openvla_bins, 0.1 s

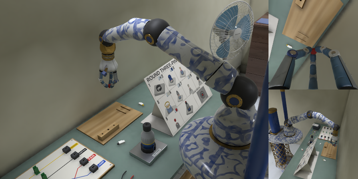R -125 -26 1272, -1 83 56, -79 -35 50, 13, tips 0 -13 147, 13 8 147, -13 7 147. Base. Camera 795, -8 -86 -51

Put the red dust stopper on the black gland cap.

138 133 110 129 124 126 1 128 128 128 128 128 128 128 128 128 128 128 128
